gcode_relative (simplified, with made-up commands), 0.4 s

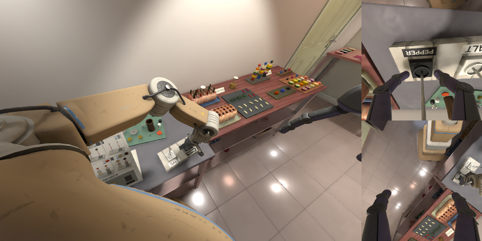R 375 -167 438, 0 0 -100, 0 100 0, 126, tips 0 -74 146, 0 74 147. L 421 189 56, 19 33 -92, -88 48 0, 52, tips 0 34 146, 0 -34 147. Base. Head 30 48. Camera 85 39 678, 58 33 -75, 50 -87 0

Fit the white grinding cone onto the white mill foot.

T2 G91 G1 X5.0 Y26.5 Z57.3 A0.2 B0.1 C-1.0 S40.7
T2 M100 (thumb) 0.0 -5.3 -0.5
T2 M100 (index) 0.0 8.5 -1.1
